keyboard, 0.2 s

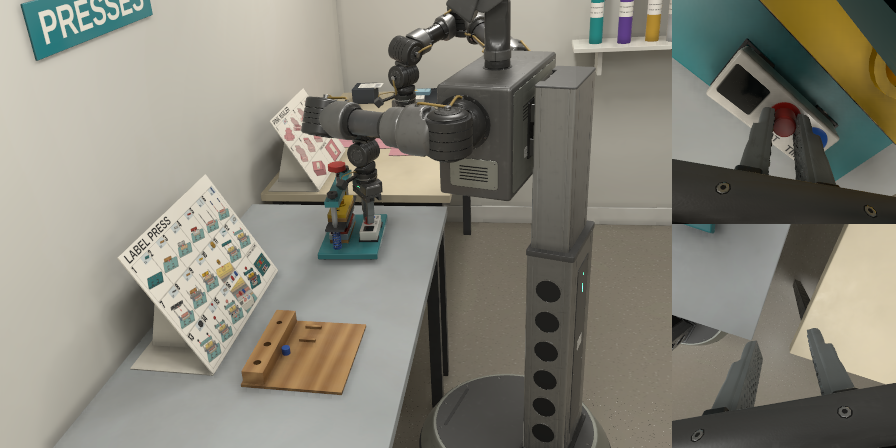R 157 757 2200, 0 100 0, -34 0 94, 42. L 13 907 1951, 0 100 0, -35 0 94, 18. Base. Camera 1759, -4 43 90, 100 9 0

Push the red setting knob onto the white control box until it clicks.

L> z14
